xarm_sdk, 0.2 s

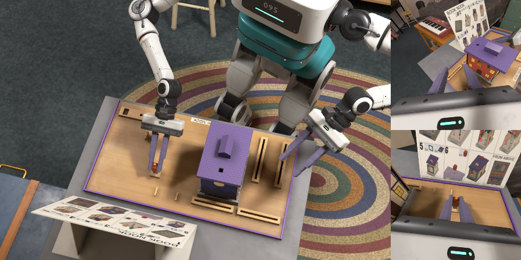R 662 -78 66, 74 28 -62, 35 -94 0, 19. L 486 294 234, 74 -27 -62, -34 -94 0, 50. Base. Camera 1112 441 1550, -38 -29 -88, -58 81 -2
right.set_servo_cartesian([662.5, -78.0, 66.0, -179.7, -51.9, 20.1])
right.set_gripper_position(126)
left.set_servo_cartesian([485.6, 294.0, 234.5, 179.8, -51.9, -19.7])
left.set_gripper_position(330)
base.move(0.0, 0.0, 0.0)

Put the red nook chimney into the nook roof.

right.set_servo_cartesian([658.5, -65.6, 106.0, -179.8, -51.8, 20.2])
right.set_gripper_position(0)
left.set_servo_cartesian([485.6, 294.2, 234.5, 180.0, -51.8, -19.9])
